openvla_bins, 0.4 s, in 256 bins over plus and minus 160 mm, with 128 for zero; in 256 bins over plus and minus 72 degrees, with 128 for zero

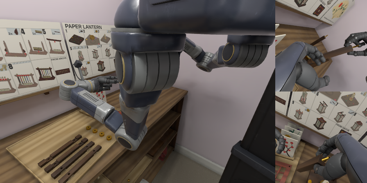R -15 -159 770, -31 90 30, -77 -43 47, 17, tips 15 30 124, 23 62 125, 6 62 125, -10 43 56, -22 42 51. L -105 -57 698, 96 -5 26, 26 23 -94, 34, tips 15 -22 124, 24 -71 125, 6 -71 125, -10 -40 66, -21 -39 59. Base. Camera 498, 3 -91 -41

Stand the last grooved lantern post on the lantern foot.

121 128 145 124 155 134 6 128 128 128 128 128 128 128 128 128 128 128 128 128 128 128 128 128 128 128 128 128 89 128 128 128 128 128 128 128 128 128 128 128 128 128 128 128 128 128 128
